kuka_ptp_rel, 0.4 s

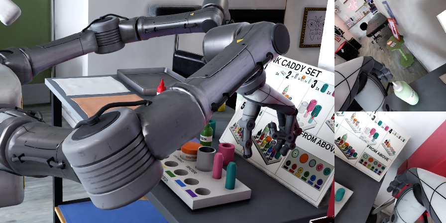R joints 63 103 -36 104 -86 77 -151, 528 -429 173, 0 0 -100, 100 -9 0, 62, tips 12 12 134, 26 90 135, 7 89 135, -11 43 71. L joints 99 37 -70 60 71 -78 50, 852 138 171, -1 0 -100, -100 -8 1, 75, tips 11 -5 134, 26 -96 135, 7 -97 135, -11 -43 71. Torso joints 486. Base. Camera -56 -1136 525, 44 85 -31, 90 -44 6

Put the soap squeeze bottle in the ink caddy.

L: PTP_REL {A1 -0.61, A2 -4.03, A3 -0.51, A4 -7.58, A5 -0.42, A6 2.88, A7 -3.28}
L: GRIP(75.1)
